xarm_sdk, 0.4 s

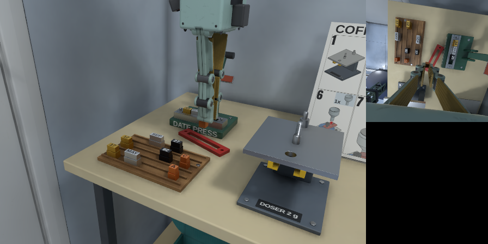R 584 -598 100, -1 1 -100, 1 -100 -1, 11. Camera 354 -97 324, 45 -79 -42, -86 -51 2
arm.set_servo_cartesian([583.5, -597.6, 99.7, -179.4, 0.4, 0.6])
arm.set_gripper_position(52)

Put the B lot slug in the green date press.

arm.set_servo_cartesian([597.1, -684.3, 98.3, -179.9, 0.1, 0.6])
arm.set_gripper_position(0)
